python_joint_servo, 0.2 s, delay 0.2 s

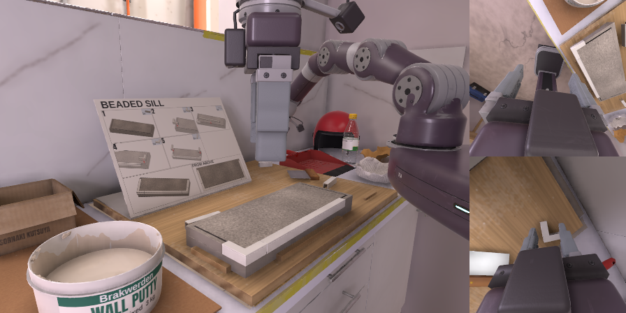R joints 72 64 7 52 29 48 -111, 324 -733 83, 41 -9 -91, 32 -92 23, 44. L joints -17 14 3 108 0 55 17, 405 83 257, 0 0 -100, 0 -100 0, 94. Torso joints 740. Base. Camera 440 421 312, 0 -98 -22, -100 0 1
right.servo_j([1.254, 1.111, 0.116, 0.906, 0.506, 0.846, -1.941])
right.gripper.move(0.044)
left.servo_j([-0.294, 0.244, 0.057, 1.881, 0.001, 0.961, 0.293])
left.gripper.move(0.094)
torso.move(0.740)
base.move(0.000, 0.000, 0.000)

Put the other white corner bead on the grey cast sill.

right.servo_j([1.249, 1.170, 0.134, 0.879, 0.526, 0.802, -1.968])
right.gripper.move(0.028)
